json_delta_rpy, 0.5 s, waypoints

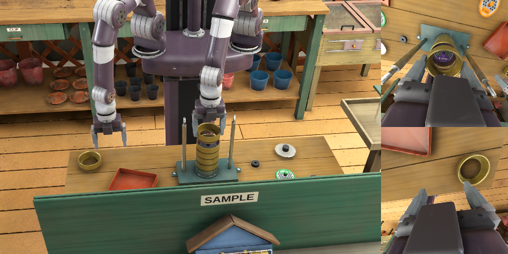R 309 -352 86, 0 1 -100, 2 -100 -1, 94. L 409 -2 200, 0 0 -100, 1 -100 0, 83. Base. Camera 1605 -217 1168, -78 10 -62, 11 99 2

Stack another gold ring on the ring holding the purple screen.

{"right": {"position": {"x": 15.7, "y": -85.6, "z": -25.4}, "rotation": {"roll": -0.2, "pitch": -0.2, "yaw": -0.6}}, "left": {"position": {"x": -0.3, "y": 0.2, "z": 0.3}, "grip": 0.78}, "base": {"forward": 0.3, "left": -0.4, "turn_left": 0.0}}
